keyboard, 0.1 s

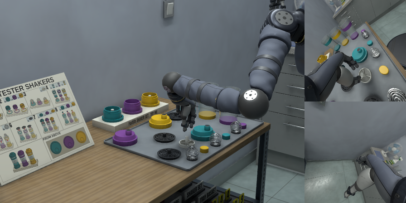R 568 289 2206, 0 100 0, -22 0 98, 96, tips 15 -12 123, 21 106 124, 4 106 125, -13 107 122, -28 104 102. L 129 654 1686, 0 100 0, -46 0 -89, 26, tips 15 -27 125, 23 -67 126, 7 -67 125, -10 -41 66, -21 -39 60. Base. Camera 738, 0 31 95, 100 0 0

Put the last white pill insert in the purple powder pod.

L> d2 f9
